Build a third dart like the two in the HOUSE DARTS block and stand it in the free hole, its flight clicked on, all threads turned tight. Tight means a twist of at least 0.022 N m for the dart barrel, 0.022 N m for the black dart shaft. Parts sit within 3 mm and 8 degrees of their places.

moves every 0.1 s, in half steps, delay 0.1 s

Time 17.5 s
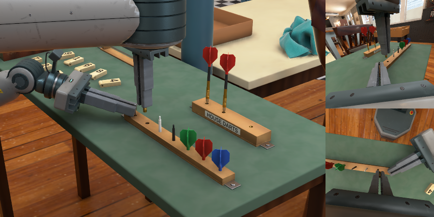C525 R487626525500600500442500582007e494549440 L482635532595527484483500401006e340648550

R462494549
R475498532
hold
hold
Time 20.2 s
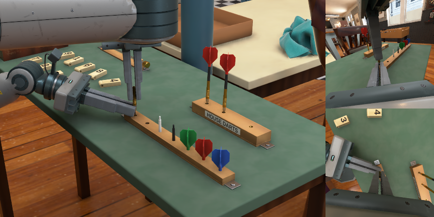C525 R482627533501600500600499490007e491551449 L482635532595526484483500401006e339649548

R497500498500650500500
R496500499500650500500
R496500499500652500500e499502502
R496500499502652501500
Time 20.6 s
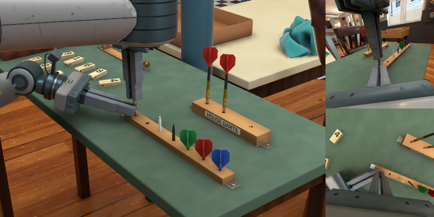C525 R482627533501600500569500428007e491551449 L482635532595526484483500401006e339649548

R496500499500652500500
R497500500500650500500
R497500500500650500500
R497500500501650498500
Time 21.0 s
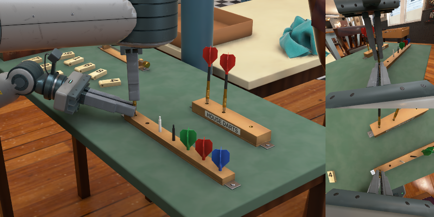C525 R482627533500600500484500401007e491552449 L482635532595526484483499401006e339649548

R497500500501650498500
R498500499503644500500
R498500499502606501500
R497500500502562501500
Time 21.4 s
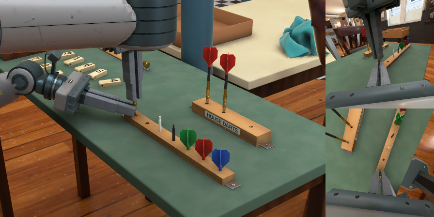C525 R482627533501600500424500435007e491553449 L482635532595526484483499401006e339649548

hold
hold
hold
hold
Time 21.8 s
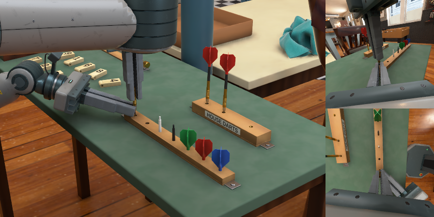C525 R482627533500600500409500458007e491554449 L482635532595526484483500401006e339649548

R497500500500456500500 L498498499500500500510
R497498500500412500500 L498498499500500500509
R497498500500376500500 L498500499
R497496500500360500500
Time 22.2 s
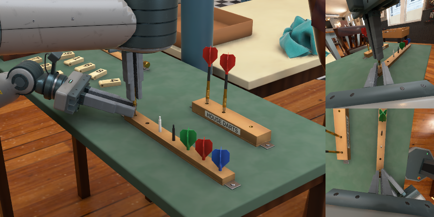C525 R482627533500600500417500444007e491553449 L482635532595526484483499401015e339649548

R498494499499356502500
R497494498499356502500 L498498499
R497494498500356503500
R497496498502356501500 L501498498
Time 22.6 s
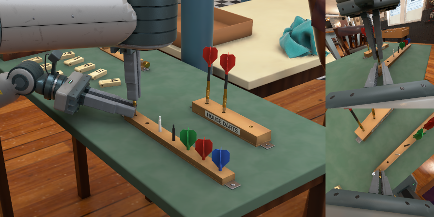C525 R481626533501600499479499402007e491552449 L482635533595526484483499401015e339649548

R498496499502356501500
R498498499500356500500e499492504
R498498499499356502500
R498498499499356502500
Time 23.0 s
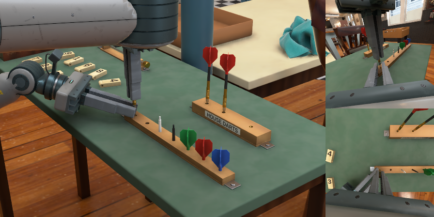C525 R481626533500600500554500416007e491552448 L482635532595526484483499401015e339649548

R498498499499356502500
R498498499502356501500
R498498499502356501500
R498498499500356500500
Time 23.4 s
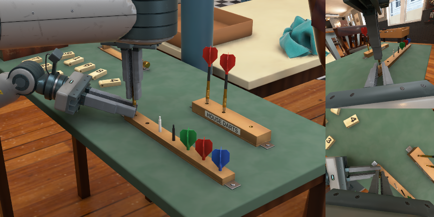C525 R481626533500600500597500478007e491550449 L482635532595526484483499401015e339649548

R498498499500356500500
R498496499500356500500
R498496499499356502500
R498496499499356502500
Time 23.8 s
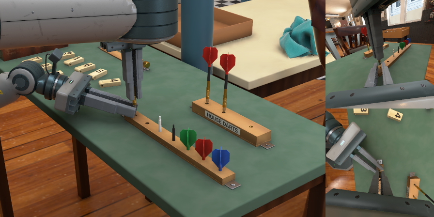C525 R481626532500600500580500561007e491550448 L482635532595526484483499401015e339649548

R498498499499356502500
R498498499500354500500
R498498499500354500500
R498498499500356500500
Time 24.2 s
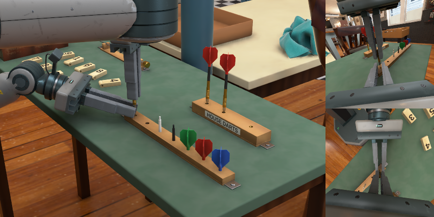C525 R481626533500600500514500599007e491550449 L482635532595526484483499401015e339649548

R498498499500356500500
R498498499499356502500
R498498499499356502500
R498498499499356502500e498492509
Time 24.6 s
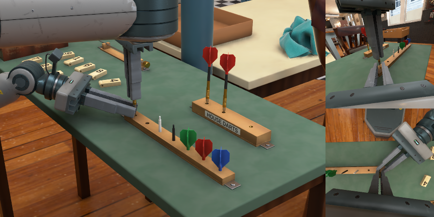C525 R481626533500600500448500585007e491549449 L482635532595526484483499401015e339649548

R498498499500356500500
R498498499500362500500
R498498499500398500500
hold
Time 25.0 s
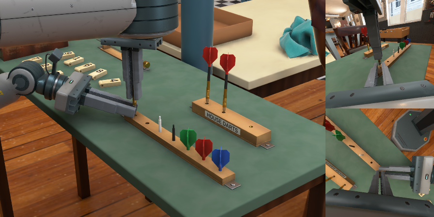C525 R481626533500600500401500516007e491548449 L482635532595526484483499401015e340650548

hold
hold
hold
hold
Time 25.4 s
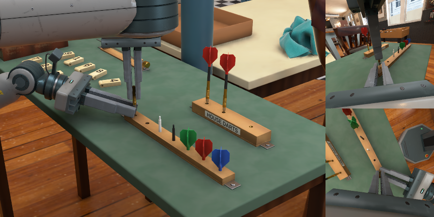C525 R481626533500600500400500499007e491548449 L482635532595526484483499401015e340650548

R498498499500508500500 L498498499500500500485
R498498499501522498500
R498498499501560498500
R498498499501600498500
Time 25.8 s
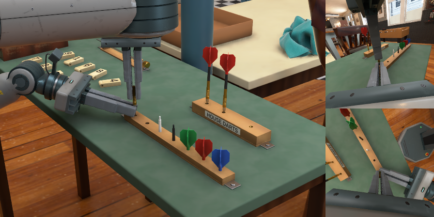C525 R482626533501600500401501510007e491548449 L482635532595526483483499401006e340650548

R498498499500630500500
R498498499500646500500
R498498499500650500500
R498498499501652498500
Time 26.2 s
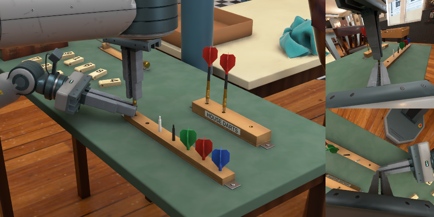C525 R482626533500600500425500567007e491549449 L482635532595526483483499401006e340650548

R498498499501652498500
R497498498501652498500
R497498498503652500500
R497498498503652500500
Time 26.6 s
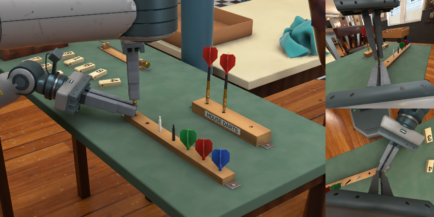C525 R482626533500600500508500600007e491549449 L482635532595526483483499401006e340650548

R497498498503652500500e500502500
R497498498500652500500
R497498498500652500500
R497498498500652500500
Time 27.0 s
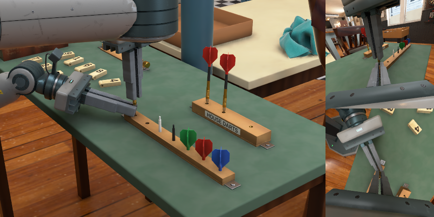C525 R481626533501600500579500562007e491550449 L482635532595526483483499401006e339649548

R497498498500654500500
R497498498500654500500
R498498499501652498500
R498498499501652498500e499504502
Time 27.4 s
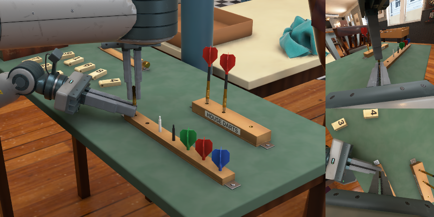C525 R481626533500600500600500494007e491550449 L482635532595526483483499401006e339649548

R498498499501652498500
R497498498502652501500
R497498498502652501500
R497498498502652501500
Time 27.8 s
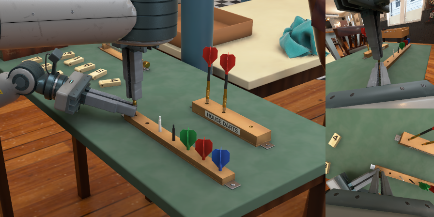C525 R482626533500600500564500423007e491551449 L482635532595526483483499401006e339648548

R496498499500652500500e499502504
R497498500500654500500
R497498500500654500500
R497498500500652500500
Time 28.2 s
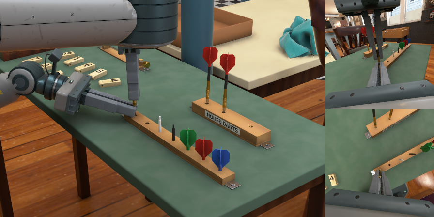C525 R482626533500600500476500403007e491552448 L482635532595526483483499401006e339649548

R497498500500652500500
R497498500500644500500
R498498499500606500500
R498498499500562500500
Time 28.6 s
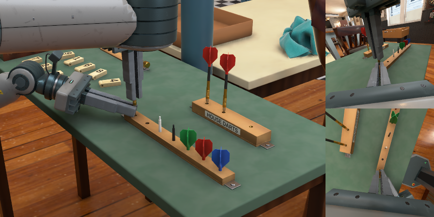C525 R482626533500600500419500441007e491553449 L482635532595526483483499401006e339649548

hold
hold
hold
hold
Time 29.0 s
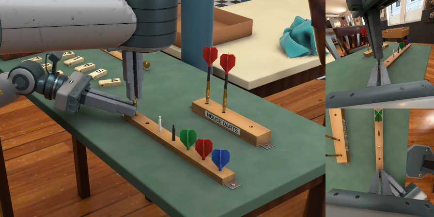C525 R482626533500600500410500457007e491553449 L482635532595526483483499401006e339649548

R497498500500454500508
R497498500500408500500
R498498499500370500500
R498498499500354500500
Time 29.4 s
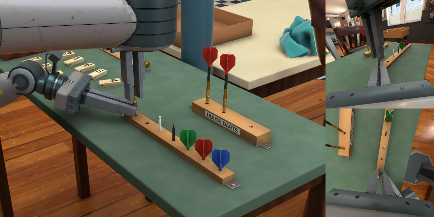C525 R481626533500600500431500427015e491553449 L482635532595526483483499401006e339649548

R498498499500348500500
R498498499499346502500
R498498499499346502500
R498498499499346502500
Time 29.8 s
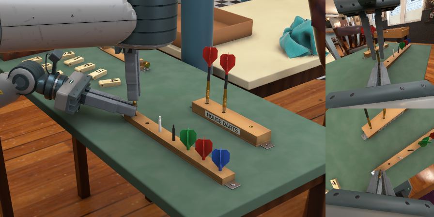C525 R482626533500600500496500400015e491552449 L482635532595526483483499401006e339649548

R497498498500346500500
R497498498500346500500
R498498499500346500500
R498498499499346502500e499490504
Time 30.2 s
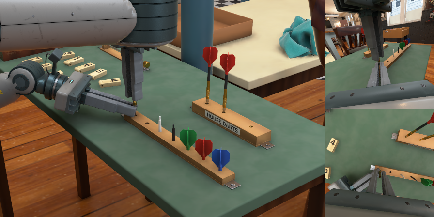C525 R481626533501600500571500430015e491551449 L482635532595526483483499401006e339649548

R498498499499346502500
R498498499499346502500
R498496499500346500500
R498498499500346500500
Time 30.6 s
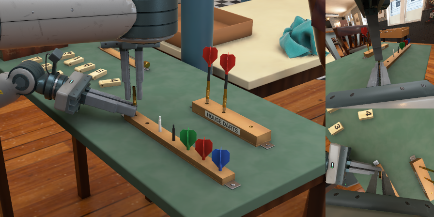C525 R481626533500600500600500506015e491550449 L482635532595526483483499401006e339649548

R498498499500346500500
R498498499499346502500
R498498499499346502500
R498498499499346502500
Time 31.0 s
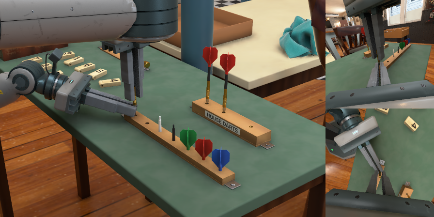C525 R481626533500600500554500584015e491550449 L482635532595526483483499401006e339649548

R498498499500346500500
R498498499500346500500
R498498499500346500500
R498498499498346499500
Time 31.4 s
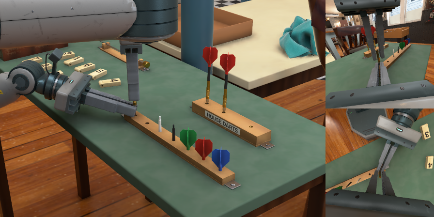C525 R481626533500600500475500597015e491549449 L482635532595526483483499401006e339649548

R498498499497346500500
R498498499497344500500
R498498499499344502500e499492504
R498498499500352500500 Le503500500
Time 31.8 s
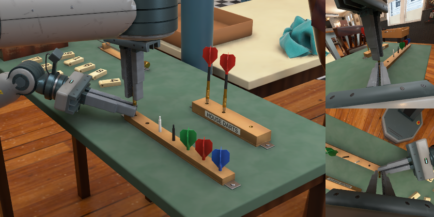C525 R481626533500600500411500546015e491549449 L482635532595526483483499401006e339649548

R498498499500392500500
hold
R498498499500474500500
hold
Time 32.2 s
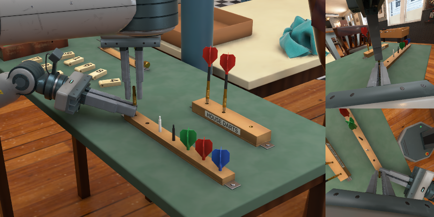C525 R481626533500600500400500501015e491547449 L482635532595526483483499401006e339649548

hold
hold
R498498499500510500491
R498498499500524500500
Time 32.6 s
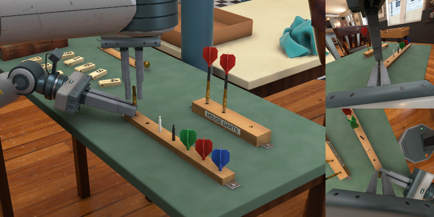C525 R481626533500600500400500500015e491547449 L482635532595526483483499401006e339649548

R498498499500562500500
R498498499501600498500
R498498499501630498497
R498498499501644498500
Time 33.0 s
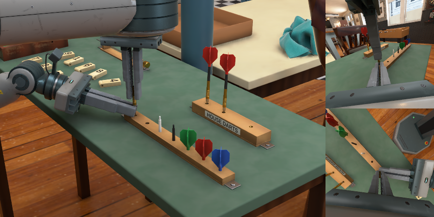C525 R481626533500600500406500534007e491548449 L482635532595526483483499401006e339649548

R498498499500650500500
R498498499500652500500
R498498499500652500500
R497498498501652498500
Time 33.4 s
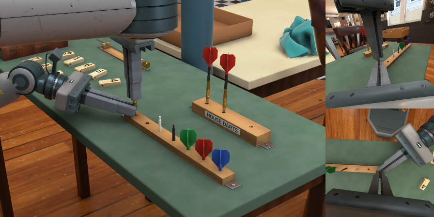C525 R482626533500600500459500591007e491548449 L482635532595526483483499401006e339649548

R497498498501652498500
R497498498501652498500
R497500498502652501500
R497500498502652501500
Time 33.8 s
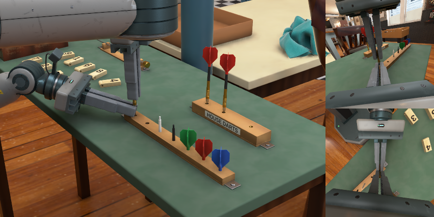C525 R481626533501600500548500588007e491549449 L482635532595526483483499401006e339649548

R497500498502654501500
R498498499500654500500
R498498499501652498500
R498498499501652498500
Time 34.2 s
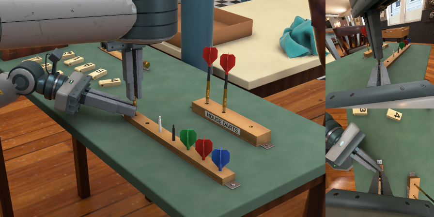C525 R481626533500600500597500524007e491550449 L482635532595526483483499401006e339649548

R498498499501652498500e499504502
R498498499503652500500
R497498498502652501500
R497498498500652500500
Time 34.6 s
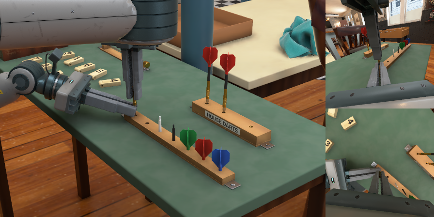C525 R482626533501600500584500445007e491551449 L482635532595526483483499401006e339648548

R497500498500652500500
R497500498500652500500e499502504
R497498498501652498500
R497498498501652498500
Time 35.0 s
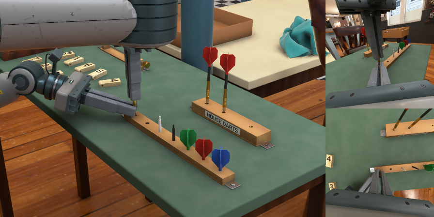C525 R482626533500600500527500404007e491552449 L482635532595526483483499401006e339648548

R498498499500652500500
R498498499500654500500
R498498499502654501500
R497498498500646500500
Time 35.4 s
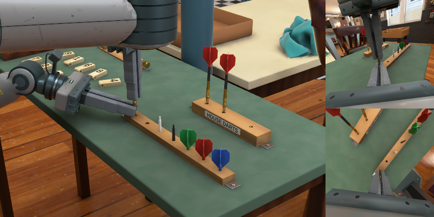C525 R482626533500600500447500415007e491552449 L482635532595526483483499401006e339649548

R497498498500606500500
R497498498500562500500
hold
hold
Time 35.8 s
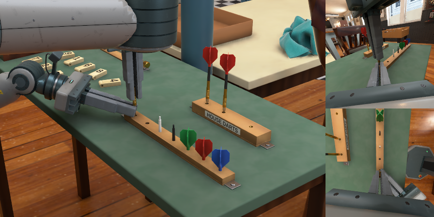C525 R482626533500600500410500456007e491553449 L482635532595526483483499401006e339649548

hold
hold
R498498499500456500508
R498498499500412500500
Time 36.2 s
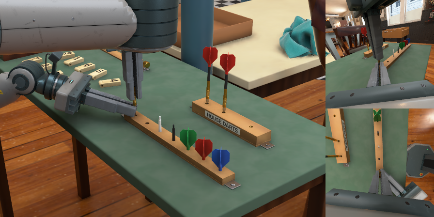C525 R481626532500600500411500455015e491553448 L482635532595526483483499401006e339649548

R498498499500376500500
R498498499499362502500
R498498499499358502500
R497498500499356502500
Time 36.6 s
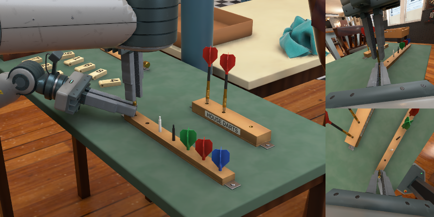C525 R481626532500600500451500413015e491553448 L482635532595526483483499401006e339649548

R497498500500356500500
R498498499500354500500
R498498499500356500500e499492504
R498498499500356500500
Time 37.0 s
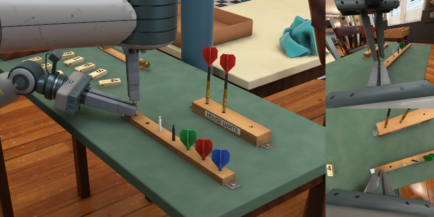C525 R481626533500600500537500407015e491552449 L482635532595526483483499401006e339649548

R498498499500356500500
R498500499500356500500
R498498499500356500500
R498498499499356502500
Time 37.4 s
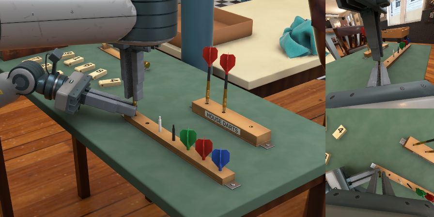C525 R481627533500600500587500451015e491551449 L482635532595526483483499401006e339649548

R498498499499354502500
R500498500499354502500
R500498500500356500500
R498498499500356500500
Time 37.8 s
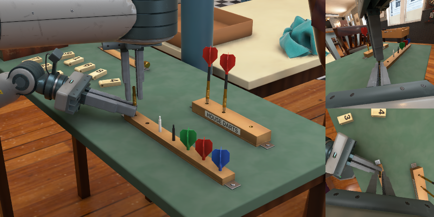C525 R481627533500600500596500527015e491550449 L482635532595526483483499401006e339649548

R498498499500356500500
R498498499500356500500
R498498499499356502500
R498498499499356502500
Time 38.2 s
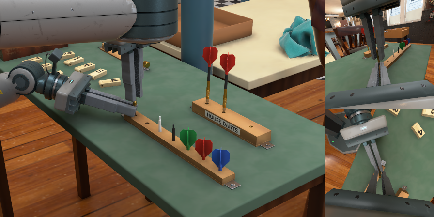C525 R481627533500600500550500587015e491550449 L482635532595526483483499401006e339649548

R498498499500356500500
R498498499500354500500
R498498499500354500500
R498498499498356499500e499490504
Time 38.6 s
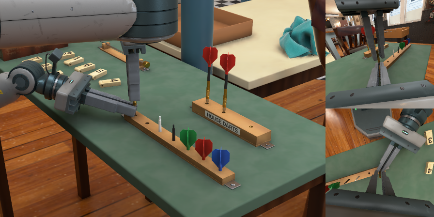C525 R481627533500600500474500597015e491550449 L482635532595526483483499401006e339649548

R498498499498356499500 Le504502501
R498498499498356499500
R498496499499356502500
R498498499499362502500
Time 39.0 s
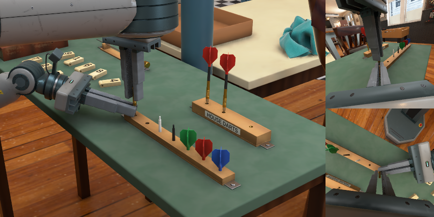C525 R481626533501600500414501550015e491548449 L482635532595526483483499401006e339649548

R498498499499398502500
hold
hold
hold
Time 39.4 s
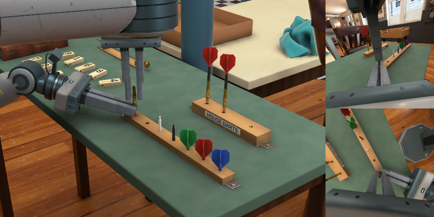C525 R481626533500600500400500499015e491548449 L482635532595526483483499401006e339649548

hold
hold
R498498499501508498491
R498498499501524498500
R498498499501562498500
